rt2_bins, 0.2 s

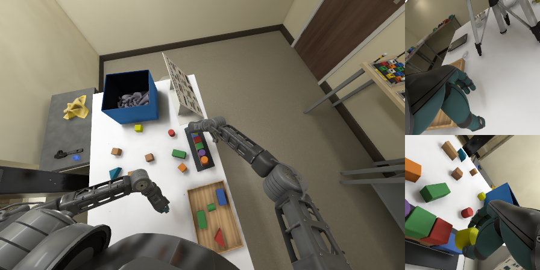R 516 157 140, 34 13 -93, -35 94 0, 36, tips 16 21 124, 24 72 125, 7 72 126, -10 43 56. L 87 201 111, 0 -1 -100, 63 78 -1, 60, tips 15 -9 124, 24 -84 126, 6 -84 125, -10 -40 66. Base. Head 17 69. Camera 213 17 903, 35 11 -93, 30 -95 0

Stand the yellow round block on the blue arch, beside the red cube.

0 128 128 127 128 128 128 199 128 128 128 128 128 128 128 128 128 128 128 128 128 128 128 128 128 128 94 128 128 128 128 128 128 128 128 128 128 128 128 128 128 128 128 128
